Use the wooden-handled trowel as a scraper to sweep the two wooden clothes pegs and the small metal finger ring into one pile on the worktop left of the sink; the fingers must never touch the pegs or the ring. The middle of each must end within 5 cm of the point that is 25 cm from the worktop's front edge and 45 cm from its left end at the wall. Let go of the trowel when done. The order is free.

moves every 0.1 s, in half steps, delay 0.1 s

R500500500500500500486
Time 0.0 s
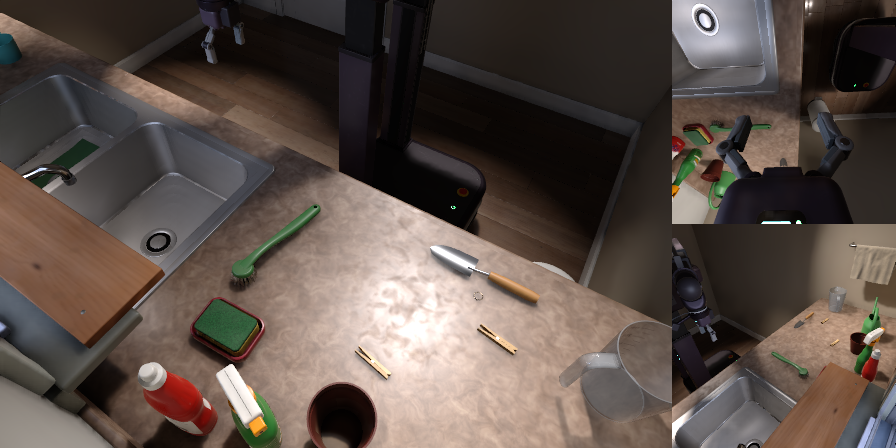C553 R444625450500600500554500584070e464576464

R519500487502512500500
R546500469504528500500
R565500455504540498500
R569500453504544498500
R569500453506544498500
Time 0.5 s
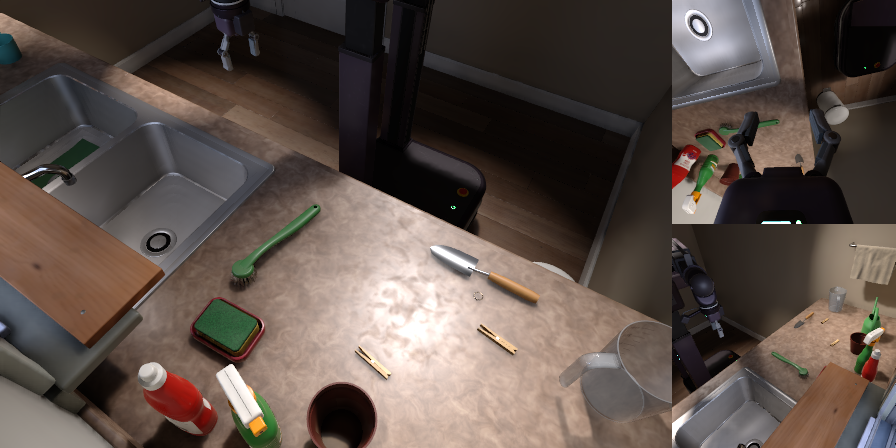C553 R454624443501600502571497571056e471576459

R571500451506546496500
R573500451504546496500
R575498450504546496500
R574498448504548496500
R574498446504550494500
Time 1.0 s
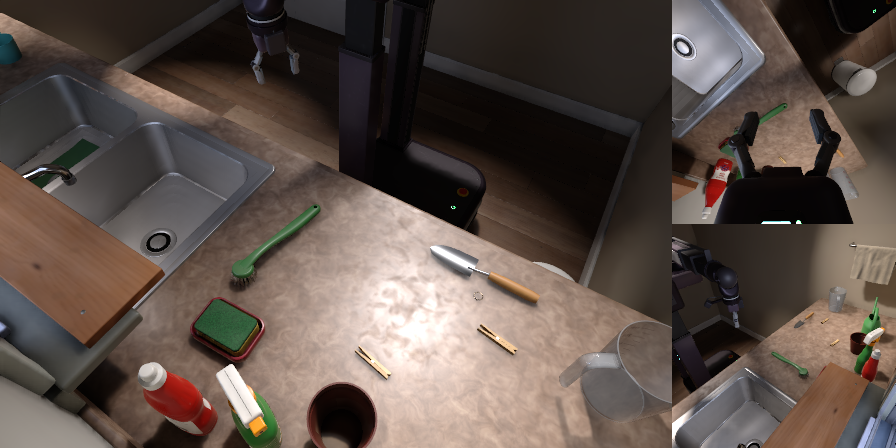C553 R473624430506600506594492535056e486576446

R576498446502550494500
R580498444502550494500
R580498444502552494500
R582498444501554492500
R582498442499554492500
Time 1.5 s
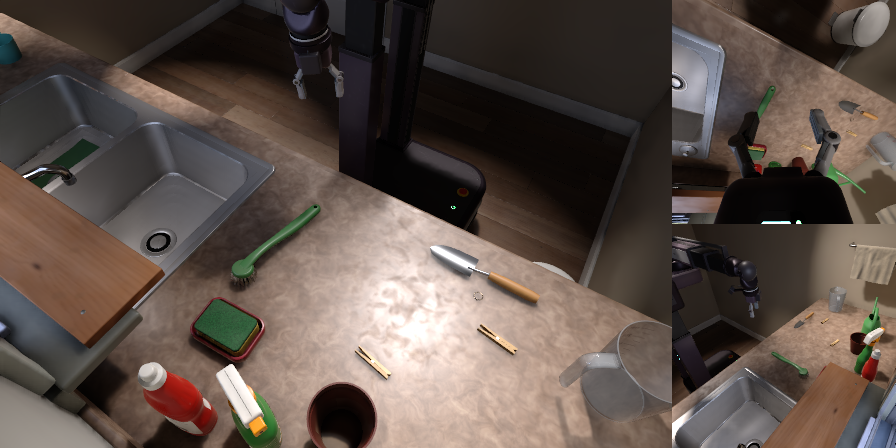C553 R495624415513599503598487488056e501576434

R584498442499554492500
R584498442499554492500
R584498442497554492500
R584498440497554492500
R582496442497554492500
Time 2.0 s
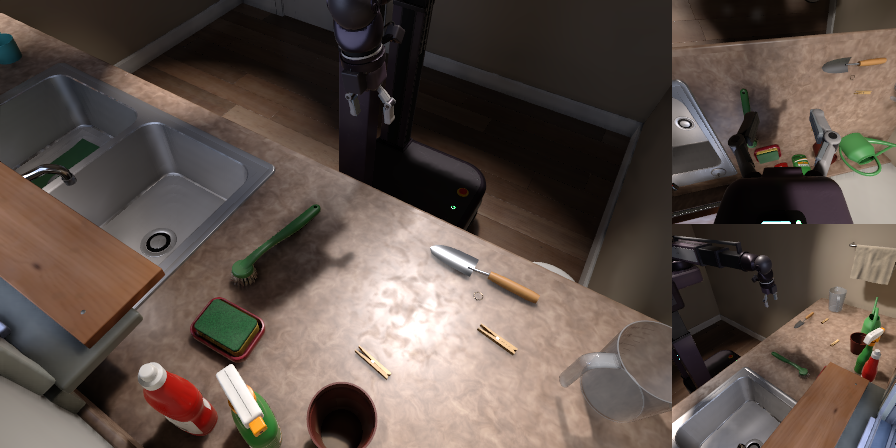C553 R517624399519598494579481442056e518576424

R582496442496554494500
R582496442496554494500
R582496442496552494500
R578496442496552494500
R576496444494552494500
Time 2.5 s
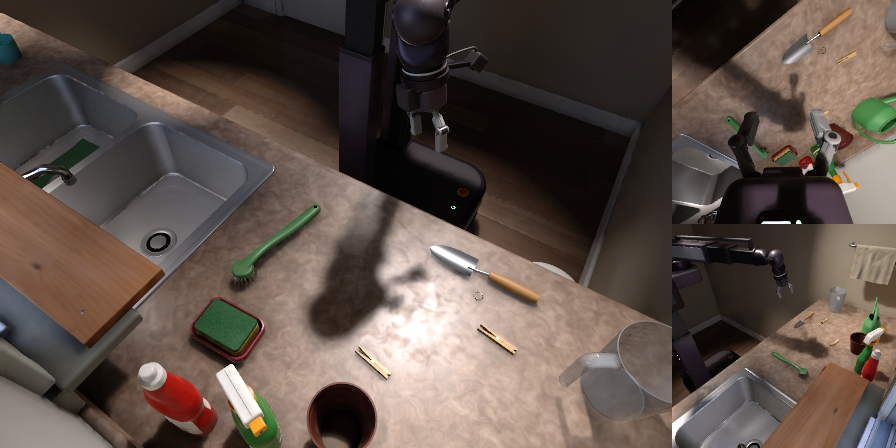C553 R539623383518597482541476412056e537576416

R576496444494550496500
R574496446494548496500
R574496446494548496500
R570496449494548498500
R571496451494546498500
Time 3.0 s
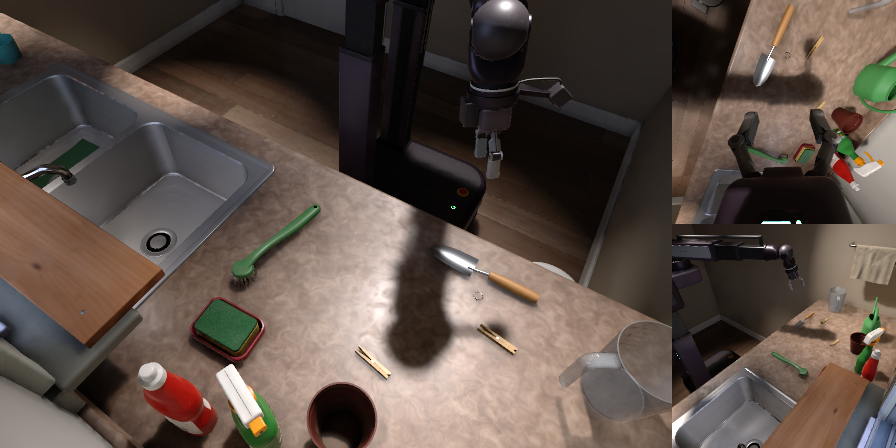C553 R560622368510595470497470405056e558576408

R569496453494546498500
R567496451494544498500
R567496451494544498500
R567496453494544498500
R550496466494532500500
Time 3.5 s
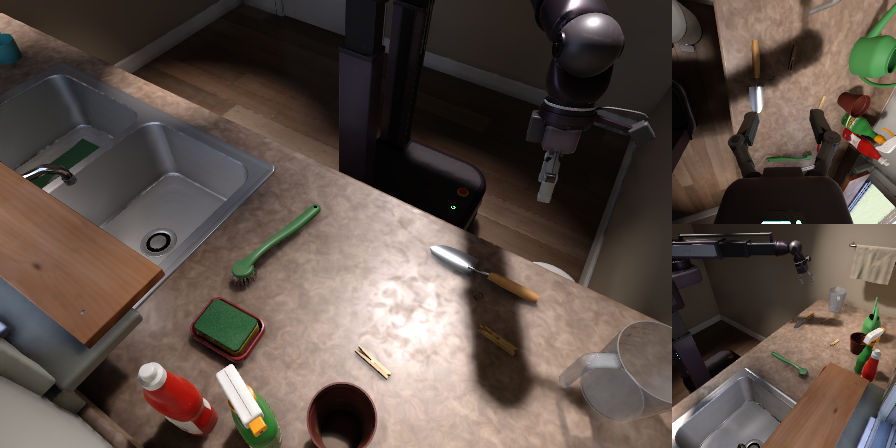C553 R578621355497593464458466416056e579576398

R523498484
R504500498500504500500
hold
hold
R500500500
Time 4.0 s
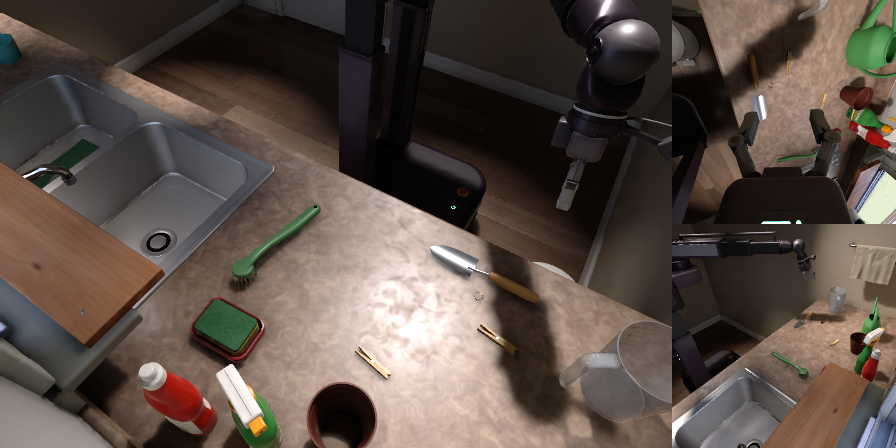C553 R582621352492593463449464421056e587576395

R500502500
R500510500e498510502
R500522500e500522502
R500532500e498532502
R500542500e498538500
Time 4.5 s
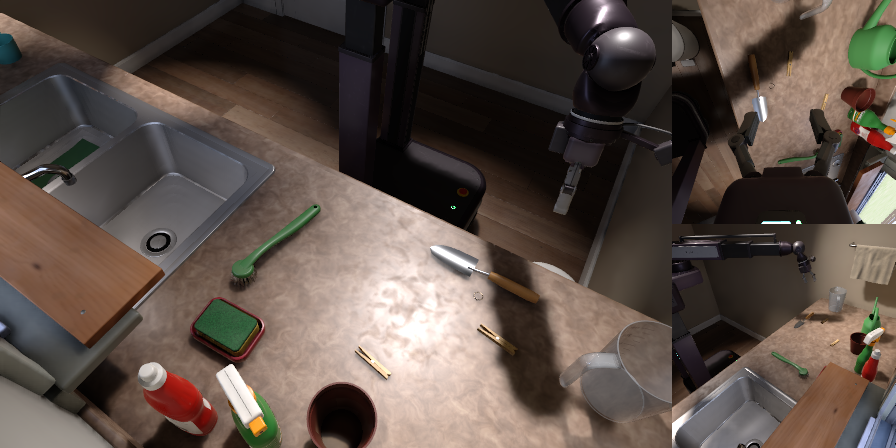C553 R582624352492593463450464421056e587578395

R500550500e500544498
R500560500e498546494
R500556500e498544496
R500554500e500544500
R500556500e500544500
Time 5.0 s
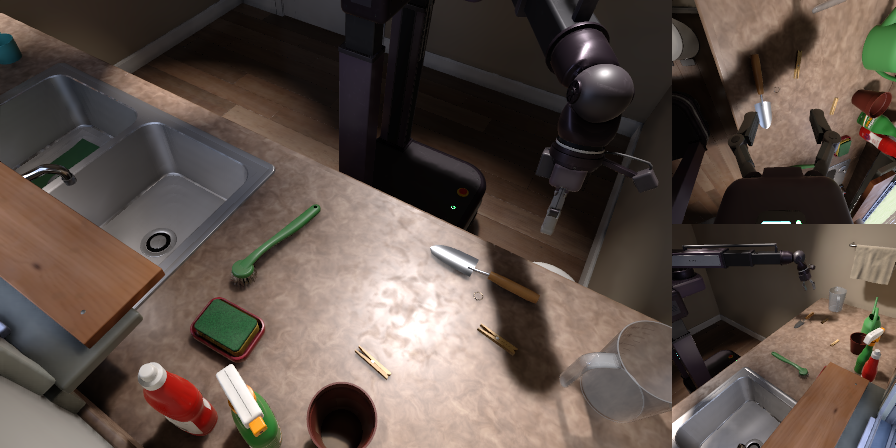C553 R582636352493593464450465421056e587590394

R500556500e500544498
R500554500e500544500
R500554500e500544500
R502552500e500544500
R502556500e500544498
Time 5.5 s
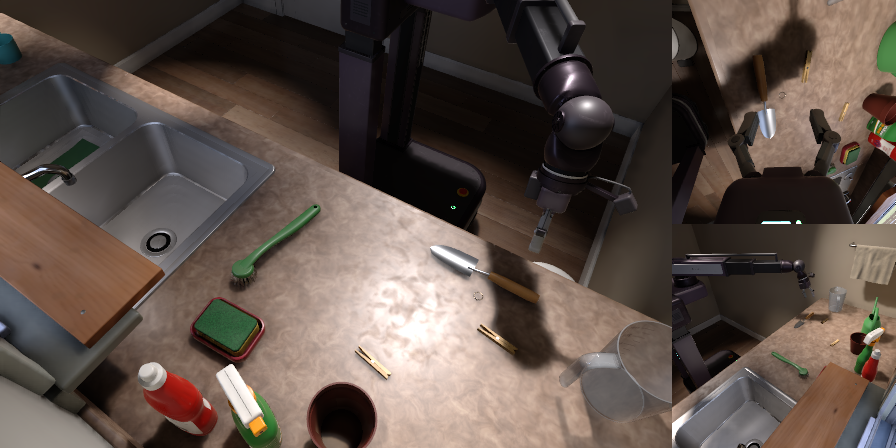C553 R582649352493593464450465421056e587602394

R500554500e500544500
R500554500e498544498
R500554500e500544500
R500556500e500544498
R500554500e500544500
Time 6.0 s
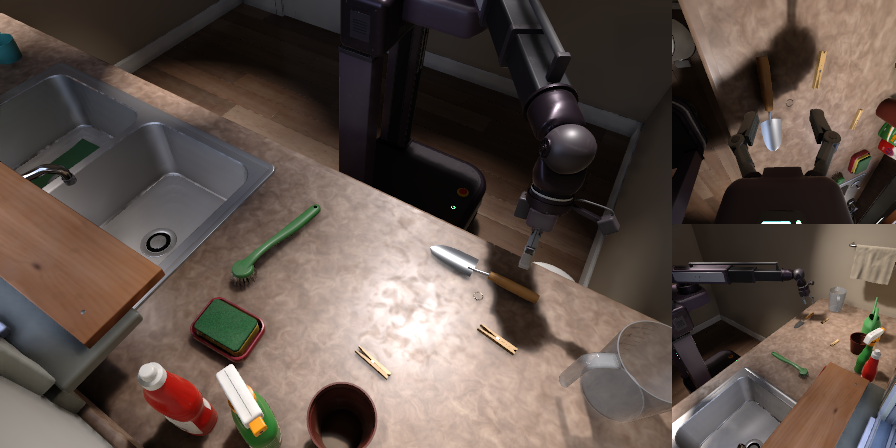C553 R582661352493593464450465421056e587615394

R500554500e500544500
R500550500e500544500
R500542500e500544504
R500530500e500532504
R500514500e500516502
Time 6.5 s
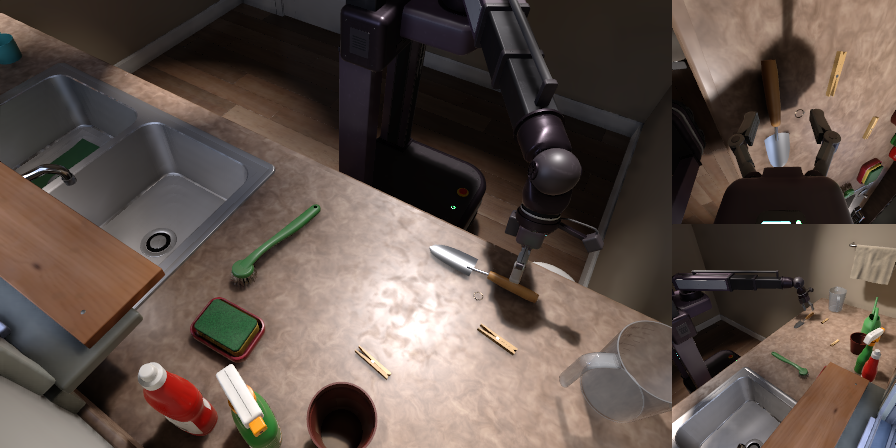C553 R582673352492593463450464421056e587627395

hold
hold
R487500511500502500500
R478500522
R481500519500502500500
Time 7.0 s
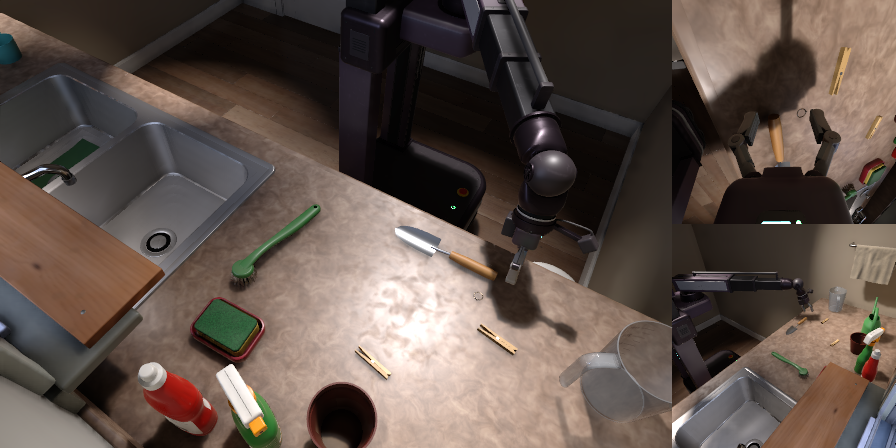C553 R580674353492593463449464422056e586629395

hold
hold
hold
R470500522500498500500
R437500545500496500500
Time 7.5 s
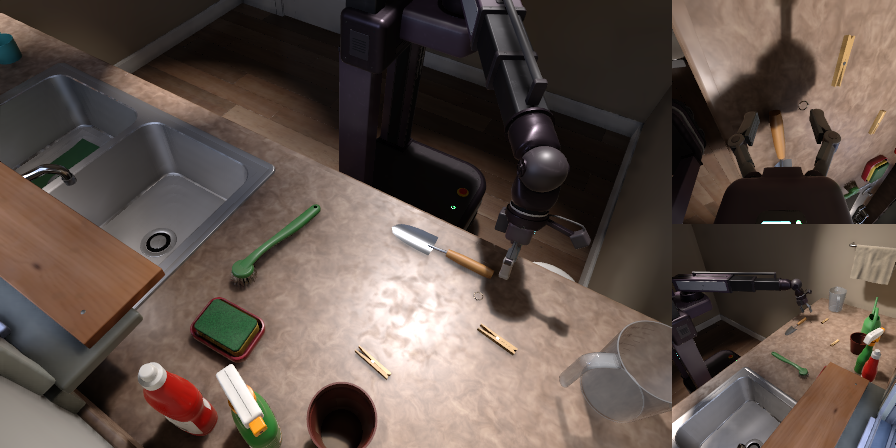C553 R578674355492593463449464422056e584629398

R422500556
R427500549500496500500
R456500531
R485500511
hold
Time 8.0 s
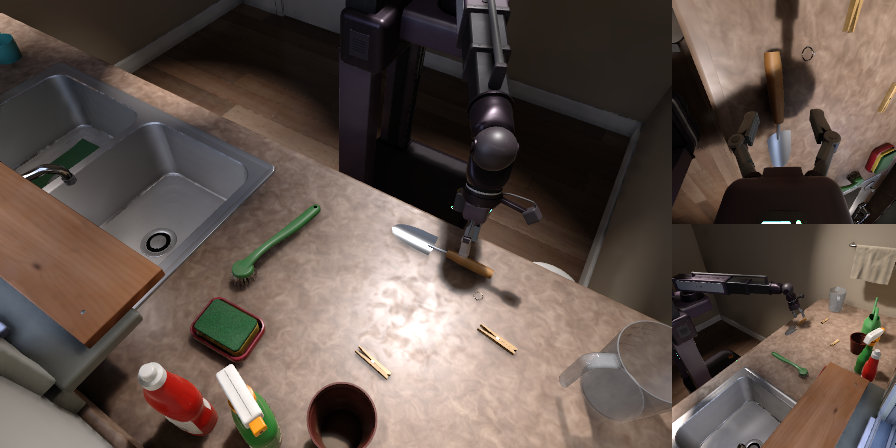C553 R562674367494592463451464420056e570629409

hold
hold
hold
R500502500
hold
R500504500
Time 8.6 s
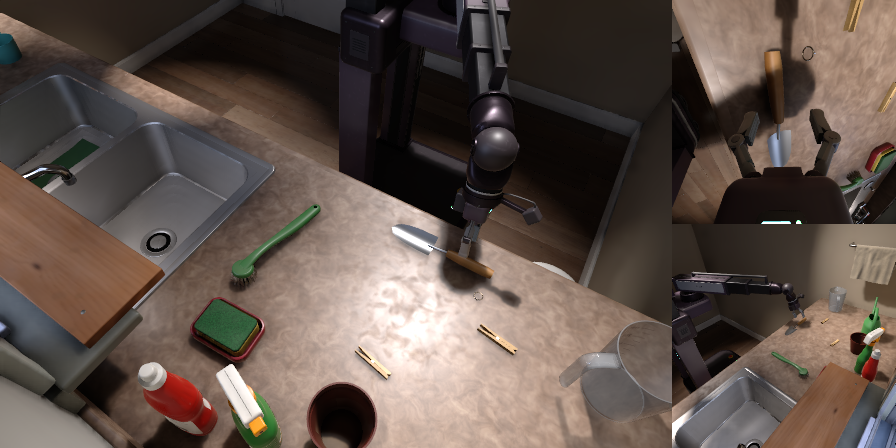C553 R562674367493593463451464420056e570629409

R502504500
R502506500
R500506500
R500506500
R500508500
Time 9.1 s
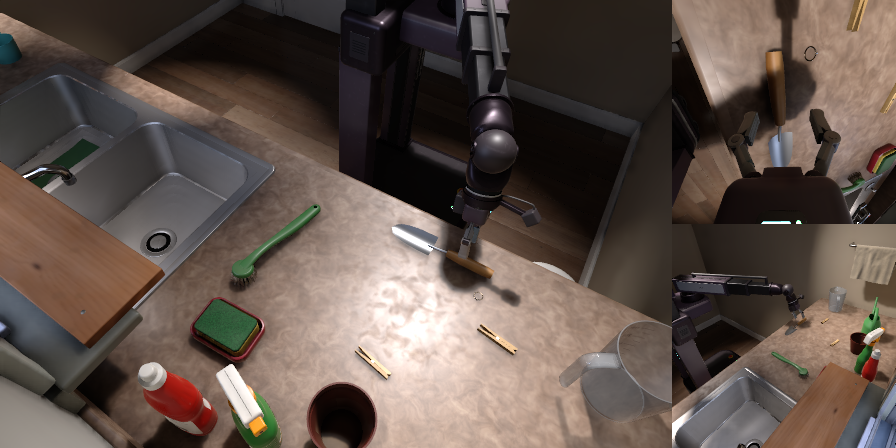C553 R563676367493593463451464420056e570630409

R500508500
R500508500
R500508500
R500510500
R500510498
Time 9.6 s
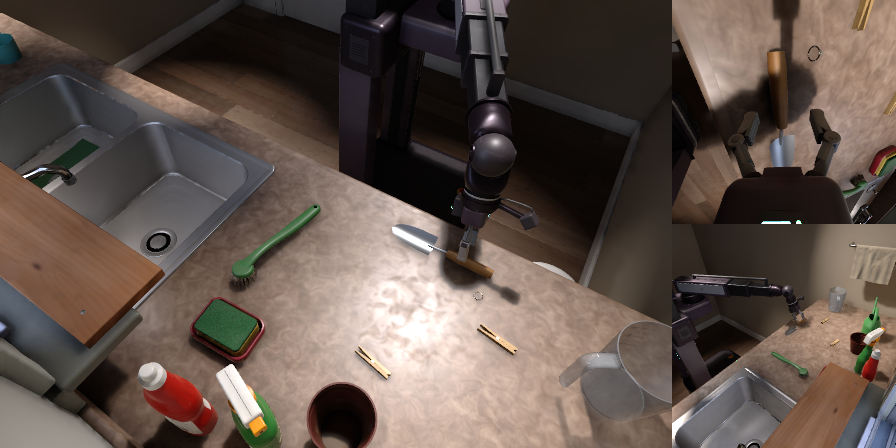C553 R563678367493593463451464420056e570633409

R500510498
R500510500
R500510502
R500510500
R500510500
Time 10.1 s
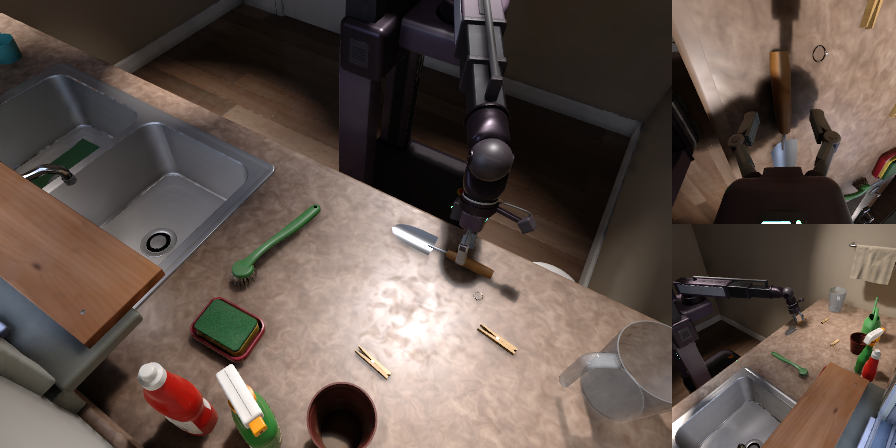C553 R562681367493593463451464420056e570635409

R500510500
R500510500
R502510500
R502508500
R500500500
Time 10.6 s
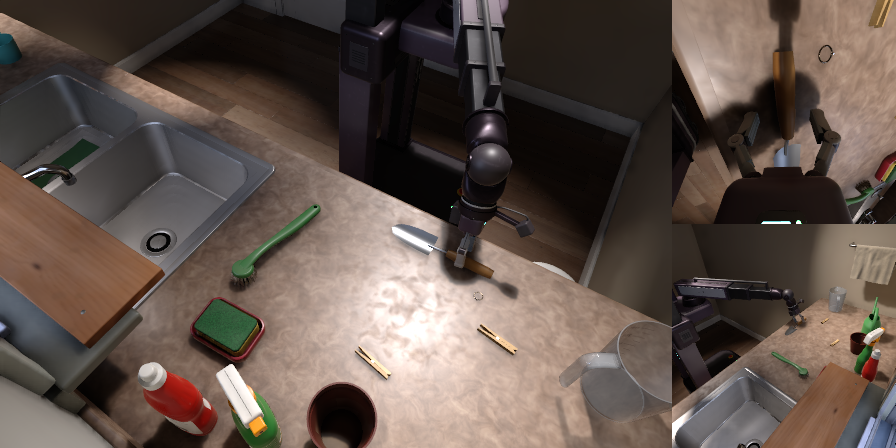C553 R563683367493593463451464420056e570638409

hold
hold
hold
hold
R508500493500500500483
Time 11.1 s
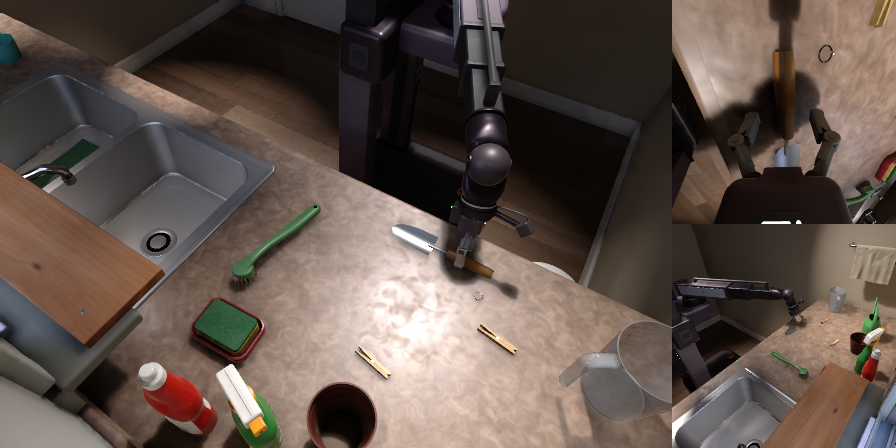C553 R562683367493593463451464420056e570638409

R511498491500500500460
R509500491498500500460
R504500496498500500460
R500500498500500500460
hold
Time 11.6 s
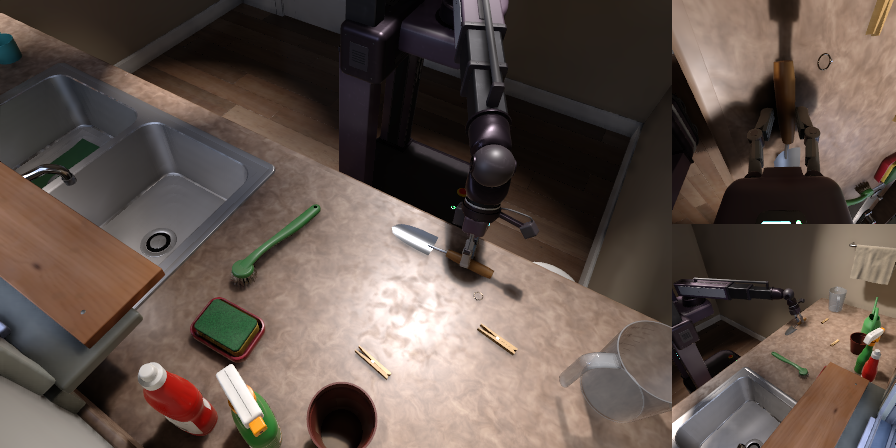C553 R564683365493592462451464421020e571638408

hold
hold
hold
R500494500
R500482500e500482500
R500466500e500468500
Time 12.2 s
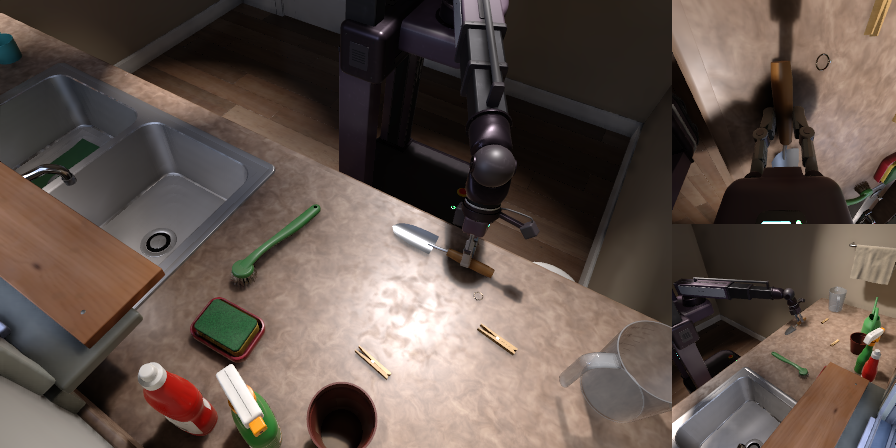C553 R564682365493593463451464421018e571638408

R502458500e500458500
R502462500e500462502
R500476500e500478502
Re500494502
R500500500
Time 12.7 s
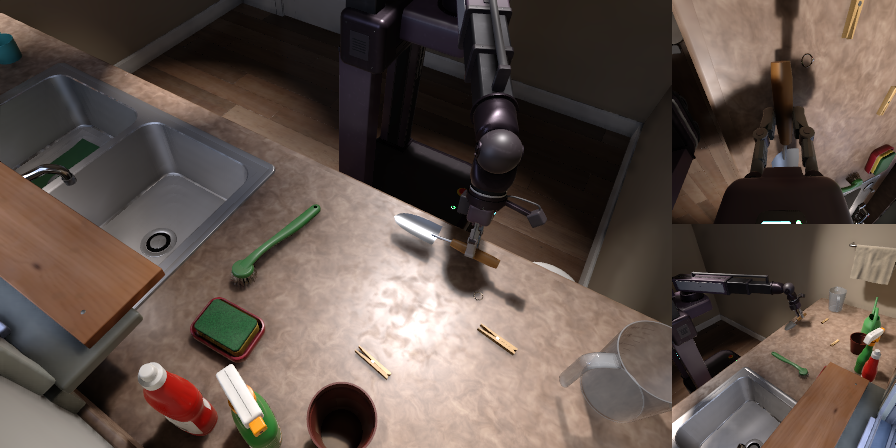C553 R564674365493593463451464420018e571629408

hold
hold
R508502499504490500500
R518506497508478499500
R526508496512468499500
R532508496514462499500
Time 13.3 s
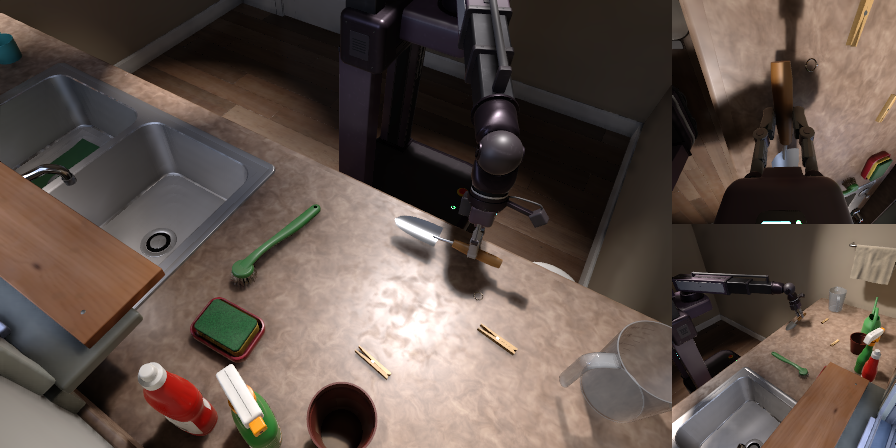C553 R566675365496594465457467416018e571629407

R534508496518454501500
R536508495520450503500
R538508495520446503500
R538506495522442502500
R534504496522438504500
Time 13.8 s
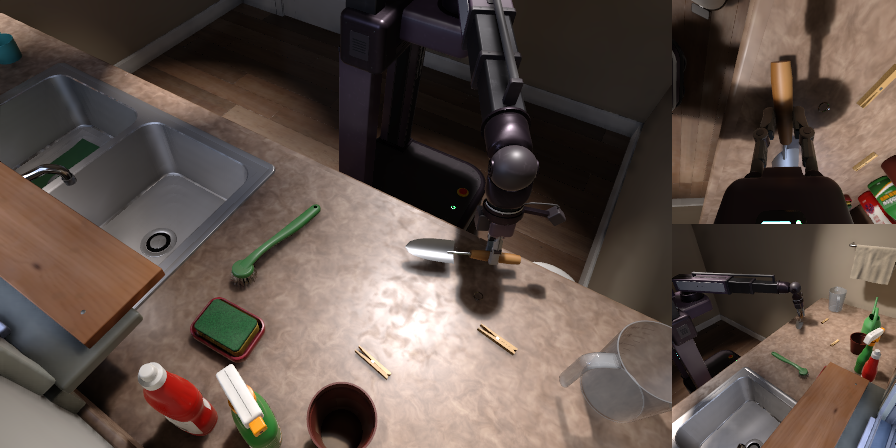C553 R575677364507598482498482402018e575629397

R532504494523436506500
R528500494523438508500
R525498492523438508500
R521498490523438508500
R519496487523438508500
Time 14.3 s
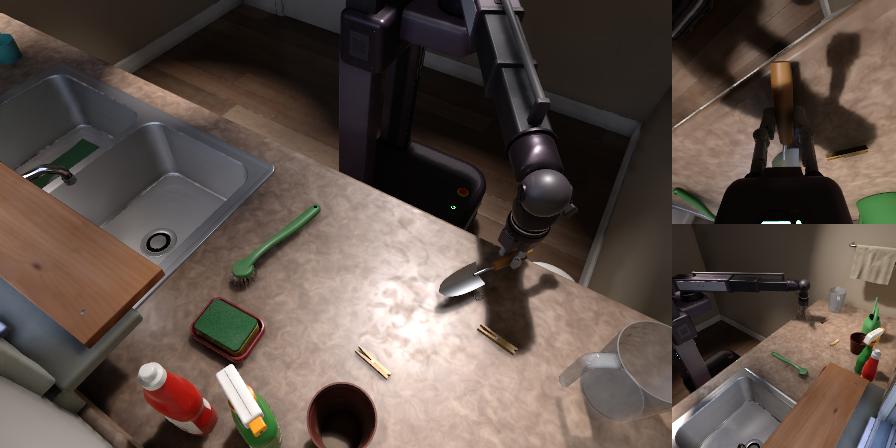C553 R583678362504600507554503416018e583629384

R517494485521440511500
R515492483521442513500
R513490483519444513500
R509490481517448513500
R507488481515452513500
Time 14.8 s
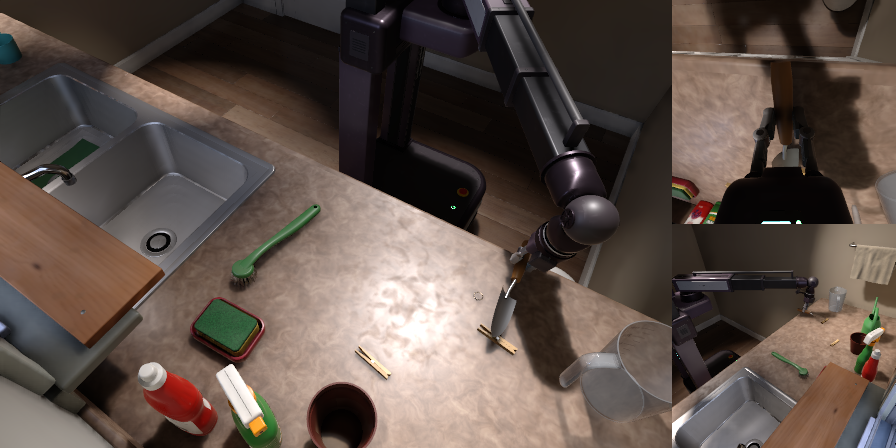C553 R588676358486596524588523459018e595629371

R507488483513458513500
R505490486509468511500
R503492488507476508500
R502496494502486504500
R502498498500494502500
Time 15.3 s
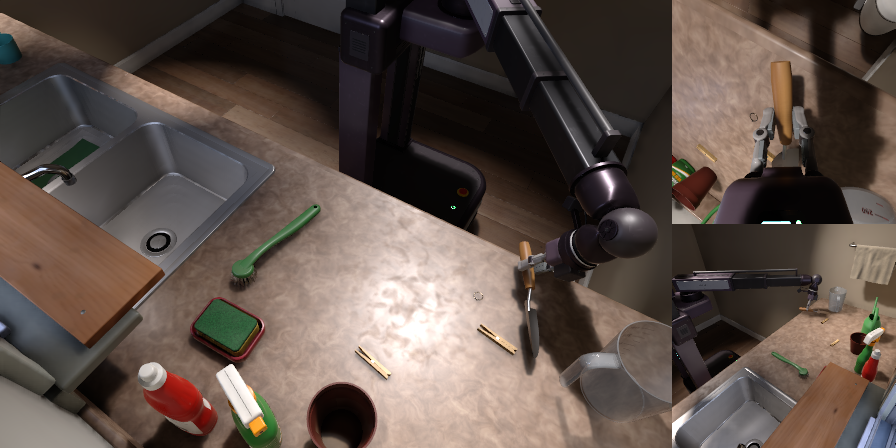C553 R589674354467591526593535494018e604629366

hold
hold
hold
R500510500e498510500
R500522500e498524500
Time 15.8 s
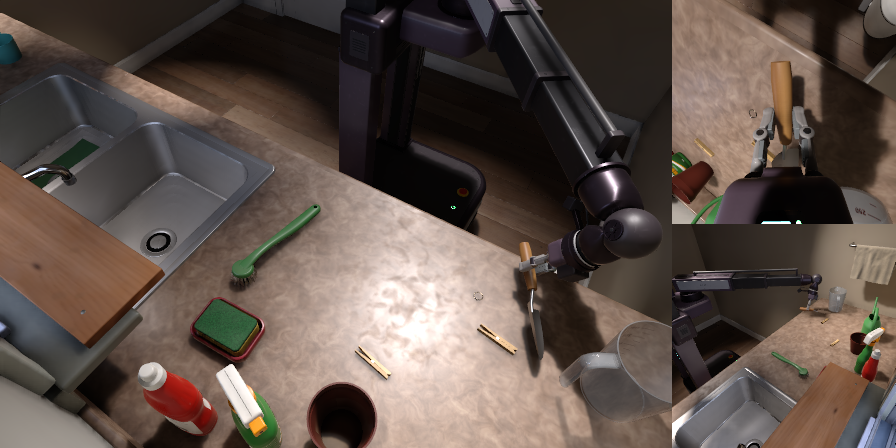C553 R589674354466591525593536497018e605629366

R500532500e498532500
R500526500e498526500
hold
hold
hold
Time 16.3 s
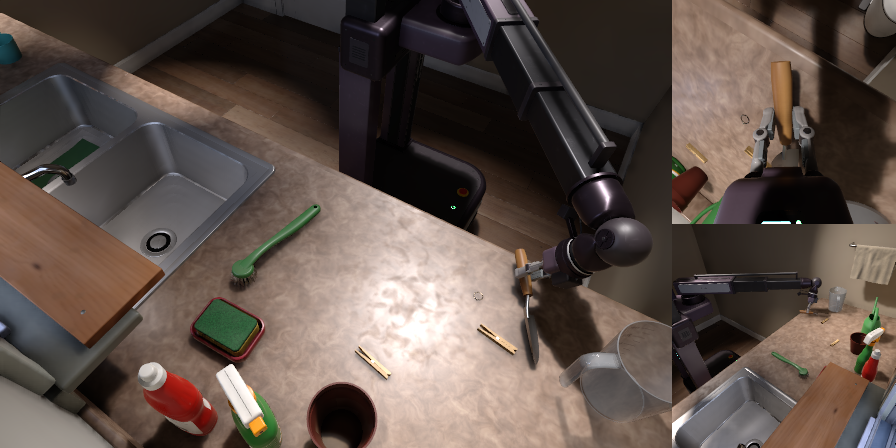C553 R589679354466591525593536497018e605635366

hold
R486500501
R472500502
R460500505
R454500505
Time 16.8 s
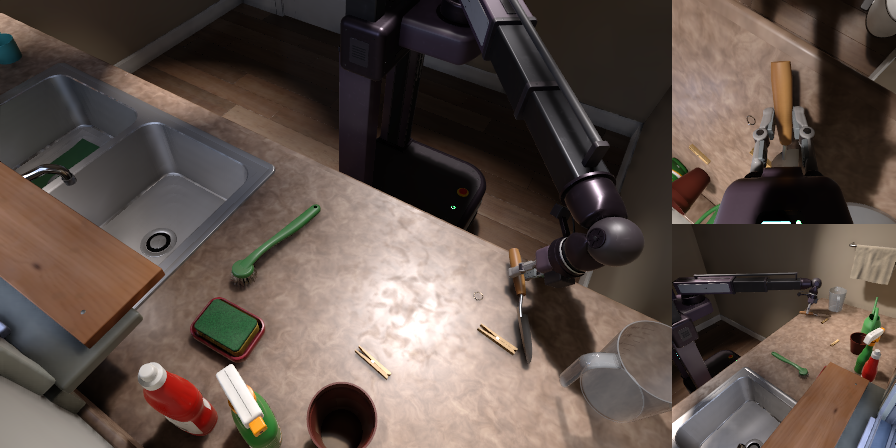C553 R585679354466591525593536497018e602635366

R442500508
R428500509502500500500
R422498510
R419500510
R421500512
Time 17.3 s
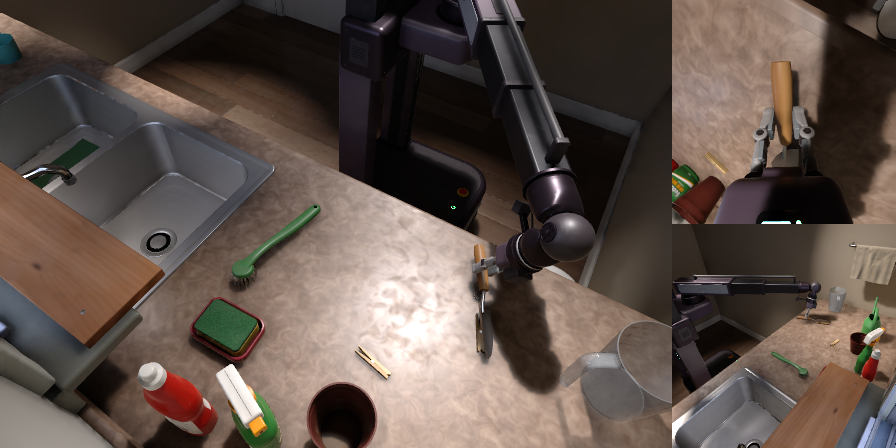C553 R567679356467591526593535497018e587635368

R419500512
R420500510
R426500509
R440500508
R456498507498500502500
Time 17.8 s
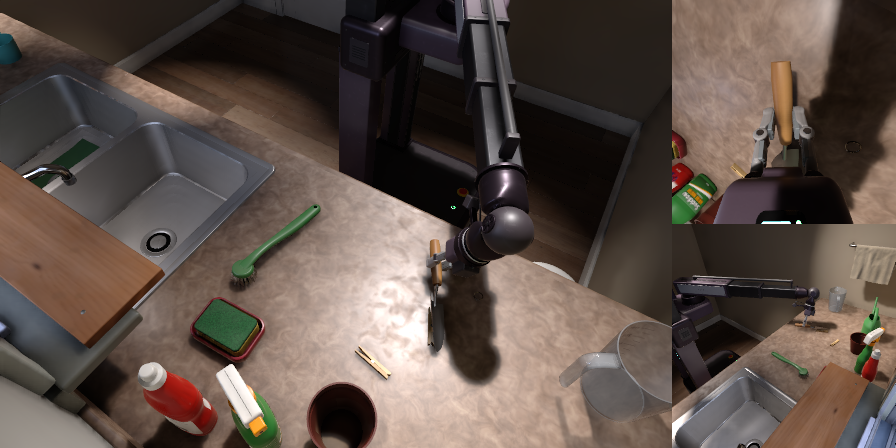C553 R546679359467591526594535497018e568635371

R486498501489498511500
R508496497477496518500
R497494488477488516500
R468496476483478509500
R441500464486470503500
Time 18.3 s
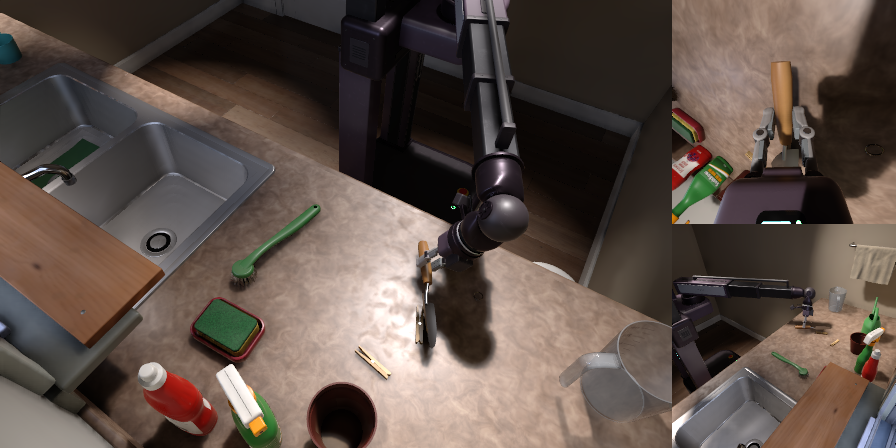C553 R542678358456589511590544497018e567635377

R431500459490464501500
R429500459492462501500
R429500457494462498500
R426500453496462498500
R426498451498462498500
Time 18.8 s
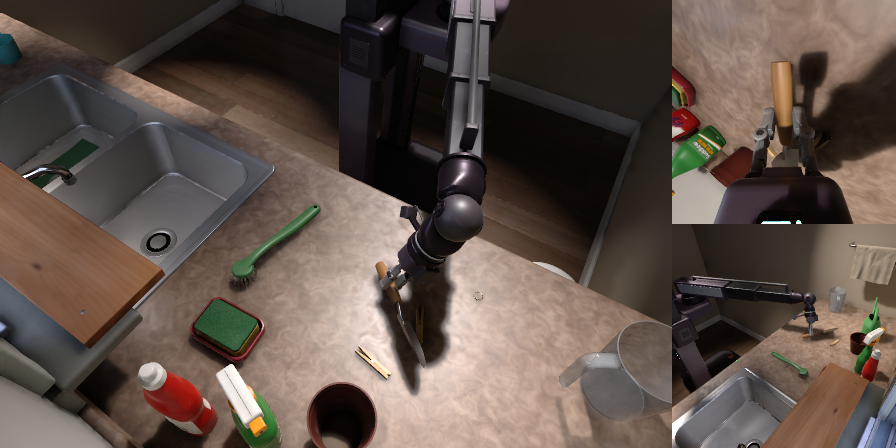C553 R523678347457590489586544524018e552635377

R428500451498464500500
R428500451500464502500
R428498449502462504500
R428498449502462504500
R432498447504462504500
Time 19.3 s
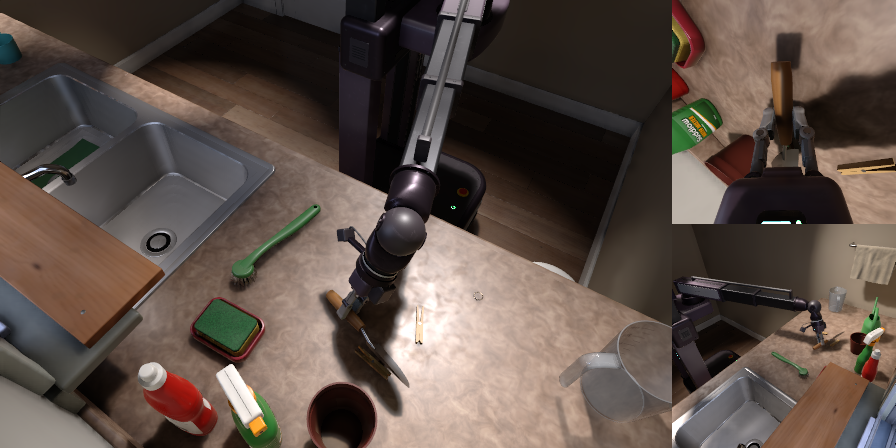C553 R503678334462589476572545552018e532635370

R434498449504464506500
R442498452504468506500
R453498461504474506500
R474498478502484504500
hold
